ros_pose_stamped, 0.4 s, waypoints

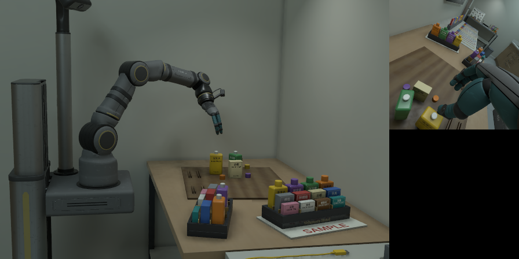R 508 118 183, 27 -5 -96, -10 -99 3, 42, tips 13 12 104, 17 67 106, 3 66 106. Base. Camera 70 -1605 470, 19 97 -16, 98 -19 2
pose: {position: {x: 0.5084, y: 0.1176, z: 0.1833}, orientation: {x: 0.989, y: -0.046, z: 0.136, w: 0.020}}
gripper: {position: 0.0417}
thumb: {thumb_x: 0.0129, thumb_y: 0.0122, thumb_z: 0.1045}
index: {index_x: 0.0173, index_y: 0.0666, index_z: 0.1056}
middle: {middle_x: 0.0033, middle_y: 0.0663, middle_z: 0.1055}
base: {forward: 0.0000, left: 0.0000, turn_left: 0.000}

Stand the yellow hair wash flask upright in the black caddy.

pose: {position: {x: 0.5044, y: 0.1286, z: 0.1633}, orientation: {x: 0.989, y: -0.073, z: 0.128, w: 0.017}}
gripper: {position: 0.0424}
thumb: {thumb_x: 0.0131, thumb_y: 0.0113, thumb_z: 0.1045}
index: {index_x: 0.0172, index_y: 0.0668, index_z: 0.1056}
middle: {middle_x: 0.0033, middle_y: 0.0664, middle_z: 0.1055}
base: {forward: 0.0000, left: 0.0001, turn_left: 0.000}
